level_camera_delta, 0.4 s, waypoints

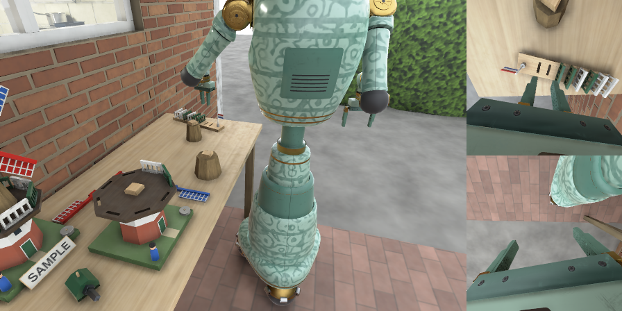R 580 515 1143, 0 100 -1, -100 0 4, 110. L -158 505 1426, 1 100 1, -85 0 52, 28. Base. Camera 1402, 0 51 86, 100 1 0

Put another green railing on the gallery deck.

R500500500 L463572546500502501500
